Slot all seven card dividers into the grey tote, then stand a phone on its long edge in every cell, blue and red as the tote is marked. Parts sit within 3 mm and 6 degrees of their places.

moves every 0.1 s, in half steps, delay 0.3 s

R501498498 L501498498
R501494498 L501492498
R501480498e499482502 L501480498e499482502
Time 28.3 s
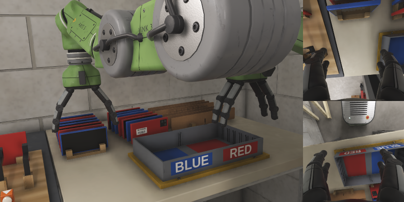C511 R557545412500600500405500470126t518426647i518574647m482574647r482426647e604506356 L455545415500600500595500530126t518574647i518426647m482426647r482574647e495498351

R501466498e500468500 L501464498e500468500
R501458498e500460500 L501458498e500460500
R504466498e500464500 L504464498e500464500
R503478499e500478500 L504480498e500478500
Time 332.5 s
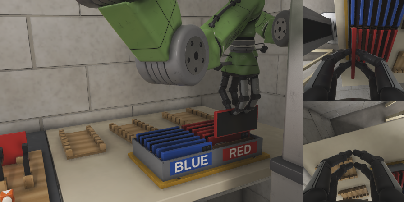C511 R589537510500600500522500402000t518492644i518504644m482506644r482494644e598491435 L554542421497600507457492590004t518510646i518490646m482490646r482510647e509504361

Rt500501500i500497499m500497499r500503499
Rt500497501i500502501m500502501r500497501
Ri500502501m500502501r500498501
hold
Rt500505498i500493497m500495497r500506497
Rt500514493i500481489m500482490r500518490
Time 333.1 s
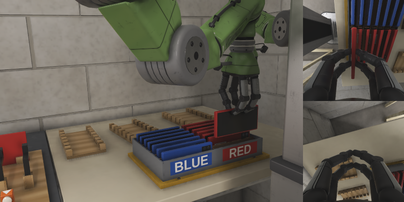C511 R589537510500600500522500402000t518491645i518505645m482507644r482492644e598491435 L554542421497600507457492590004t518510646i518490646m482490646r482510647e509504361

Rt500519489i500473482m500474483r500526483
Rt500511495i500483491m500484492r500516492
Rt500504498i500493497m500494498r500506498
Rt500498501i500502501m500503502r500497502
Rt500498501i500502501
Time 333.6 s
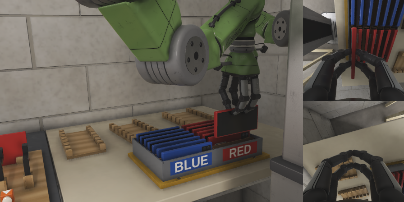C511 R589537510500600500522500402000t518493644i518504644m482505643r482494643e598491435 L555542421497600507457492590004t518510646i518490646m482490646r482510647e509504361

hold
Rt500504498i500494497m500493497r500507497
Rt500513493i500482490m500481490r500519490
Rt500519489i500474483m500473483r500527483
Rt500511494i500484491m500483491r500517491 Li500530481m500531482
Rt500503498i500494497m500493497r500507497
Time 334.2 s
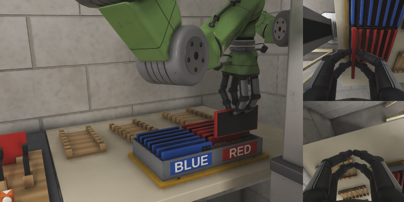C511 R589537510500600500522500402000t518492644i518504644m482506644r482493644e598491435 L555542421497600507457492590004t518510646i518490646m482490646r482510647e509504361

Rt500497501i500502501m500502501r500498501
Ri500503502r500498501
hold
Rt500501500i500499500m500499500r500501500
Rt500510496i500486493m500487493r500513493
Rt500518491i500475484m500476485r500524485
Rt500518490i500475483m500476484r500524484
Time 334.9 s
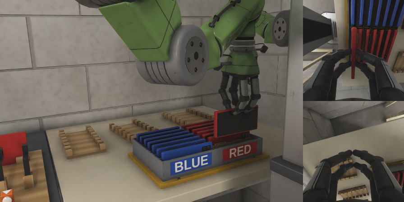C511 R589537510500600500522500402000t518490644i518506645m482507644r482492644e598491435 L555542421497600507457492590004t518510646i518490646m482490646r482510647e509504361

Rt500510495i500485491m500486492r500514492
Rt500502499i500495498m500496499r500504499
Rt500497501i500502501m500504502r500496502
Ri500502502
Ri500502501
Rt500505498i500493497m500492497r500508497
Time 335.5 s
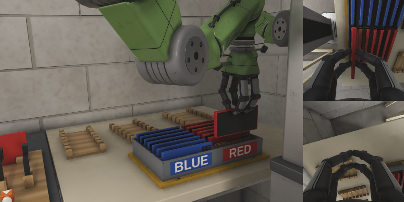C511 R589537510500600500522500402000t518492644i518505644m482506644r482493644e598491435 L554542421497600507457492590004t518510646i518490646m482490646r482510647e509504361

Rt500514493i500481488m500480489r500520489
Rt500519489i500474482m500473483r500527483
Rt500512493i500482489m500482489r500518490
Rt500504498i500492496m500492496r500508497
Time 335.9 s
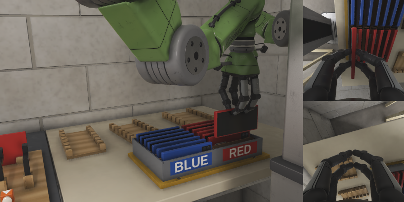C511 R589537510500600500522500402000t518493643i518504644m482505643r482494643e598491435 L554542421497600507457492590004t518510646i518490646m482490646r482510647e509504361

Rt500497501i500503501m500502501r500498501
Rt500497501i500503501m500503501r500497501 L501500498
Ri500503501r500498501 L502512501502500501500
Rt500504499i500494498m500495498r500505498 L502526501502498501500
Rt500514494i500481490m500482490r500518490 L503538499502498501500
Rt500519490i500473483m500474483r500526483 L501546498504500502500
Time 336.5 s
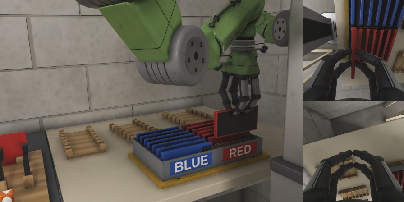C511 R589537510500600500522500402000t518490644i518506644m482508644r482492644e598491435 L555542421497600507457492590004t518510646i518490646m482490646r482510647e509504361

Rt500514492i500480487m500480488r500520488 L500550496506500501500
Rt500507496i500489494m500489495r500510495 L502550492506500501500
Rt500499500i500499500m500499501r500500501 L502542492507500503500
Rt500497501i500503502m500503502r500497502 L502532492507500503500
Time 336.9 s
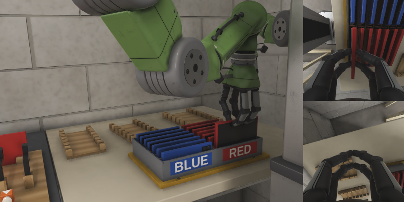C511 R589537510500600500522500402000t518493643i518503644m482505642r482495642e598491435 L555551422495599509457490590004t518510646i518490646m482490646r482510647e508508361

L503520495
L502514496
Rt500509496i500488493m500488494r500512494
Rt500517491i500476485m500476486r500524486
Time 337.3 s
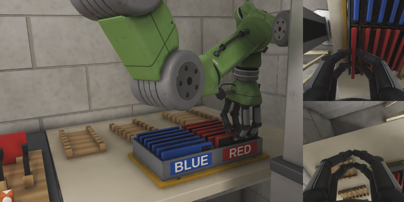C511 R589537510500600500522500402000t518490644i518505645m482507644r482492644e598491435 L555560421494599514457485589004t518510646i518490646m482490646r482510647e506513359

Rt500519490i500474483m500474484r500526484 L499498497
Rt500511495i500484491m500484491r500516491
Rt500503499i500494498m500494498r500506498
Rt500497501i500502501m500502501r500497501
Rt500497501i500502501m500502501
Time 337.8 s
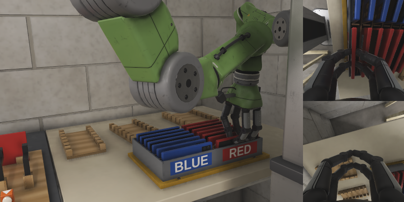C511 R589537510500600500522500402000t518493643i518504644m482505643r482495643e598491435 L555561421494599514457485589004t518510646i518490646m482490646r482510647e506514359

hold
Rt500504498i500493497m500493497r500507497
Rt500514493i500481489m500481489r500519490 L499500497t500486493i500521489m500521490r500478489
Rt500519489i500474483m500474483r500526484 Lt500497499i500505498m500505498r500495498
Rt500514493i500481489m500481489r500520489 Lt500501500i500499500m500499500r500501500
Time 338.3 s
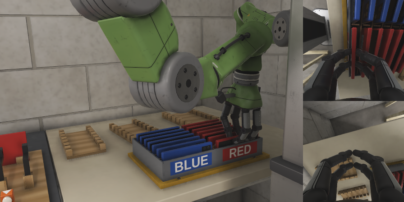C511 R589537510500600500522500402000t518491644i518505645m482506644r482492644e598491435 L555561421494599514457485589004t518510646i518490646m482490646r482510647e506514359

Rt500506497i500491495m500491495r500510495 Lt500501500i500499500m500499500r500501500
Rt500499501i500501501m500501501r500500501 Lt500501499i500498500m500498500r500501499
Rt500497501i500503502m500503502r500497502 Lt500501499i500497500m500497500r500501499
Ri500503501m500502501r500497501 Lt500502499i500496500m500495500r500502499
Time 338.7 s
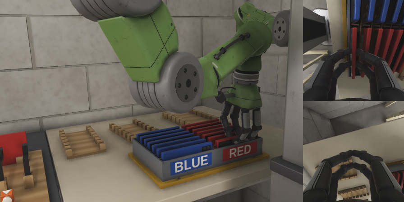C511 R589537510500600500522500402000t518493643i518503643m482505643r482494643e598491435 L555561421494599514457485589008t518512647i518489646m482489646r482512647e506514359

Rt500499500i500501500m500500499r500500499 Lt500502500i500495501
Rt500510496i500487493m500486493r500514493 Lt500501500i500496500m500496500
Rt500518491i500475485m500475486r500525486 L500496500m500496500
Rt500518490i500475484m500475485r500525485 L499492502m500499500
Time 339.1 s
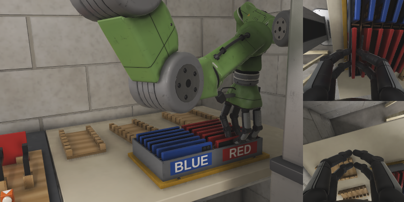C511 R589537510500600500522500402000t518490644i518506645m482508644r482492644e598491435 L555561420494599514457485589013t518515646i518486646m482486646r482514646e506514359

Rt500510495i500485492m500485492r500515492 L498486504i500500501m500501500
Rt500502499i500495498m500495498r500505498 L496482503i500501500
Rt500497501i500503502m500502502r500497502 L497470501
Rm500502501 L498462499i500501500r500501500
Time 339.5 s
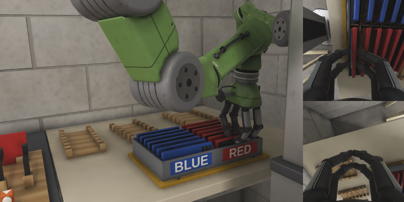C511 R589537510500600500522500402000t518493643i518503643m482505643r482495643e598491435 L555560421494599514457485589015t518515646i518484646m482483646r482515646e506514359

Ri500502501 L501460498
Rt500506498i500493496m500493496r500507496 L501464498t500501500
Rt500514493i500480488m500481489r500519489 L501470498
Rt500519489i500474482m500474483r500526483 L501476498
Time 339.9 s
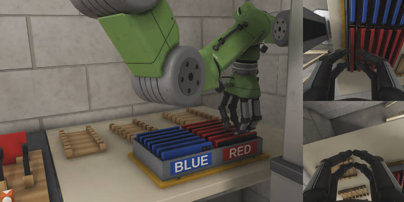C511 R589537510500600500522500402000t518490644i518506645m482507645r482492645e598491435 L555553422494599514457485589014t518515646i518485646m482484646r482516646e507511359

Rt500514493i500480488m500481489r500520489 Li500499500
Rt500506497i500490495m500491495r500510495
Rt500499501i500500501m500501501r500500501
Rt500497501i500503502m500503502r500497502 L501498498
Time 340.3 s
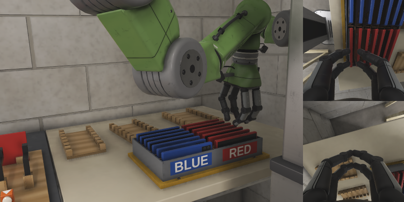C511 R589537510500600500522500402000t518493643i518503643m482504643r482494643e598491435 L555548422494599514457485589015t518516646i518485646m482484646r482516646e507509360

hold
Rt500501499i500499499m500499499r500501499 L499498497
Rt500511495i500485492m500485492r500515492
Rt500519490i500474483m500474484r500526484
Rt500515492i500479487m500479488r500522488
Rt500507497i500489494m500489495r500512495
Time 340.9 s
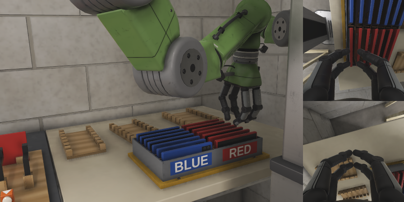C511 R589537510500600500522500402000t518491644i518505645m482507644r482493644e598491435 L555548422494599514457485589016t518516646i518484646m482484646r482516646e507508360

Rt500499500i500499500m500499500r500501500
Rt500496502i500503502m500504502r500497502 L494498499t500505500i500495500m500495500r500505500
R499498497500498500500t500485503i500516504m500516504r500485503 L473496501t500511500i500490500m500489500r500511500
R499496497500496500500t500470503i500534504m500533504r500467504 L449494505t500515500i500485500m500484500r500515500
R499496497500494500500t500466501i500539502m500539502r500462502 L420492511498500499500t500517500i500483500m500482500r500518500
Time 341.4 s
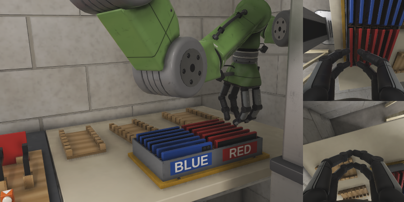C511 R589537510500600500522500402000t518491644i518505645m482507644r482493644e598491435 L554548422494599514457485589018t518517646i518483646m482484646r482517646e507508360

R500496496500494500500t500475499i500529499m500528499r500472499 L398490514t500517500i500482500m500481500r500518500
R500498496500494500500t500489499i500514498m500514498r500486498e501496498 L389490514496500500500t500513500i500486500r500514500e507510466
R500498496502494501500m500504499r500496499 L387488515496500500500
R502498496503494499500t500501500i500501499m500500499 L388488518496500500500
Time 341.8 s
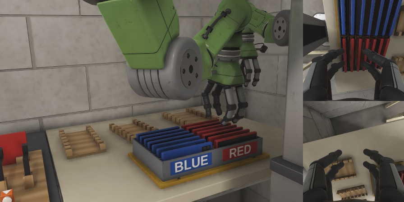C511 R589536510500600499525499403063t518459647i518538649m482539648r482461648e598491436 L542546424495599513457486589051t518534646i518467647m482467646r482533647e505508356

R501498498501494498500i500499500m500499500r500501500 L387488515496500500500
R501498498500494500500i500499500m500499500 L387488515
Rt500501500m500499500r500502500 L386488517497500501500
R499498497500496500500 L386488517496500500500
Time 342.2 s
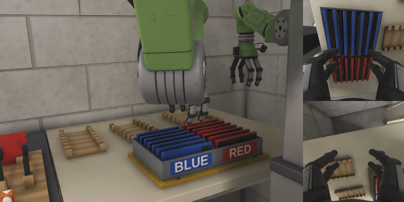C511 R589536510500600500530500405076t518454646i518546647m482546646r482453647e598491435 L516544428497600509457491590072t518544646i518456647m482457646r482544647e510510351

R499496497500494500500t500501500i500499500m500499500 L386486517496500500500
R500496496500494500500e500502500 L386486517497500501500e492478556
R502498496500494500500t500501500m500499500r500501500e499532506 L386486517496500503500e493482530
R502498496500494500500m500499500e498528508 L386486517495500502500e468484564
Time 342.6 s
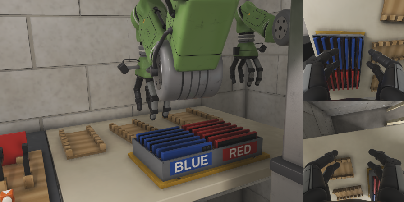C511 R589536510500600500533500406075t518455646i518545647m482546646r482455647e598491435 L492542431499600506457494590072t518544646i518456647m482457646r482544647e513509359

R501500498500494500500 L386488517
R499496497500494500500 L384484521496500500500
R499498497500494500500 L388486518
Re499506502 L393484516497500501500e442472552
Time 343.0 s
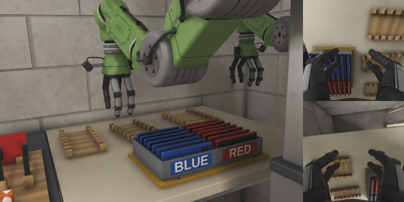C511 R590536509500600500537500407074t518455646i518545647m482545646r482455647e598495436 L471540434499600503457497590072t518544646i518456647m482456646r482544647e510505368

R502498496500496500500 L405488513e447470543
R500498496500494500500 L427488510e455478534
R502498496500494500500 L451492506501500503500e469490523
L477494502e485494513
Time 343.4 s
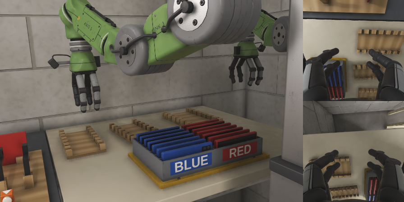C511 R589536509500600500540500408074t518455646i518545647m482545646r482455647e598495436 L448537438501600500457501590072t518544646i518456647m482456646r482544647e497501382

Le496498505
hold
hold
hold
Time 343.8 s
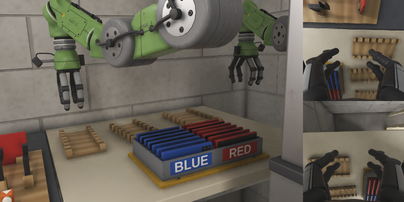C511 R589535509500600500543500410074t518455646i518545647m482545646r482455647e598495435 L439536439501600500457500590072t518544646i518456647m482456646r482544647e490497386

L500500500
hold
L502500501
hold
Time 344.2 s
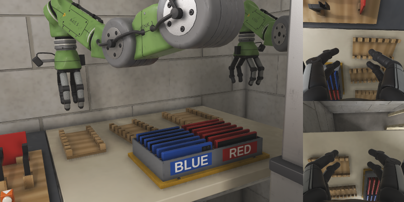C511 R589535509500600500543500410074t518455646i518545647m482545646r482455647e598495435 L439536439500600500457500590072t518544646i518456647m482456646r482544647e490497386

hold
hold
hold
hold
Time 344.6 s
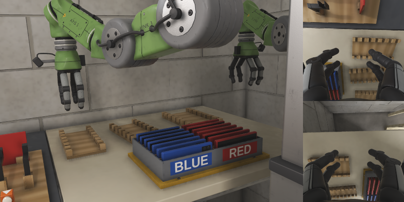C511 R589535509500600500543500410074t518455646i518545647m482545646r482455647e598495435 L439536439500600500457500590072t518544646i518456647m482456646r482544647e490497386

hold
hold
hold
hold
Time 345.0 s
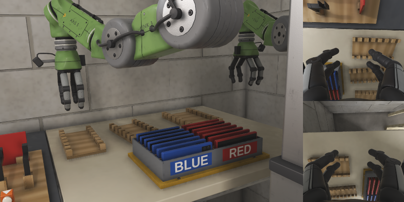C511 R589535509500600500543500410074t518455646i518545647m482545646r482455647e598495435 L439536439500600500457500590072t518544646i518456647m482456646r482544647e490497386

hold
hold
hold
hold
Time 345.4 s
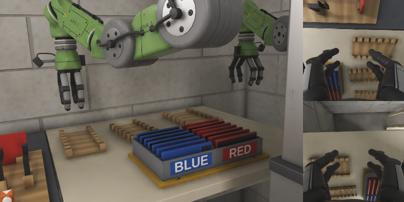C511 R589535509500600500543500410074t518455646i518545647m482545646r482455647e598495435 L439536440500600500457500590072t518544646i518456647m482456646r482544647e490497386

done
